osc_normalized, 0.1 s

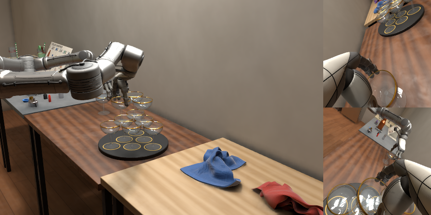R 633 -83 225, 0 0 -100, -8 100 0, 81, tips 10 0 134, 26 98 136, 7 98 135, -11 47 60. L 669 404 103, 0 0 -100, -57 82 0, 80, tips 11 -2 134, 25 -99 136, 6 -98 135, -11 -44 71. Base. Camera 217 -1542 696, 36 88 -32, 92 -38 0

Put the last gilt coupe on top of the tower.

[0.001, -0.002, 0.005, 0.000, 0.000, 0.000, -0.55, 0.000, 0.000, 0.000, 0.000, 0.000, 0.000, 0.000, 0.000, 0.000, 0.000, 0.000, 0.000, 0.000, 0.000, 0.000, 0.000, 0.000, 0.000, -0.27, 0.000, 0.000, 0.000, 0.001, -0.016, -0.001, 0.000, 0.000, 0.000, 0.000, 0.000, 0.000, 0.000, 0.000, 0.000]
